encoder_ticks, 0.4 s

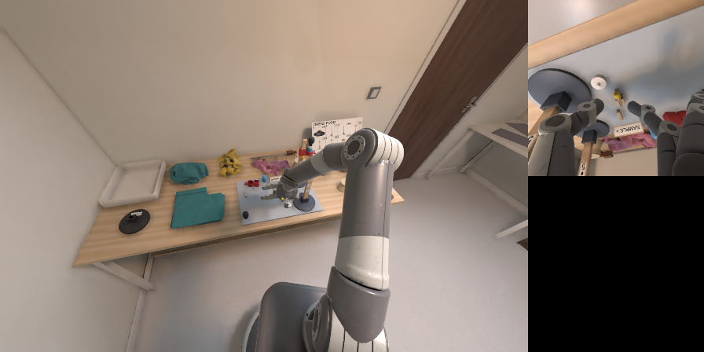R joints 11 51 29 106 -81 25 -20, 663 129 95, 33 5 -94, 2 100 6, 40, tips 0 -33 176, 30 122 159, 0 30 178, -30 125 156. Torso joints 840. Camera 20 168 930, 69 9 -72, 13 -99 0
2174,2625,2381,3257,1123,2329,1822,40,0,-33,176,30,122,159,0,30,178,-30,125,156,840

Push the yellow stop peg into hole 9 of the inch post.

2296,2706,2503,3202,1176,2354,1435,40,0,-32,176,30,125,156,0,31,178,-30,125,157,840
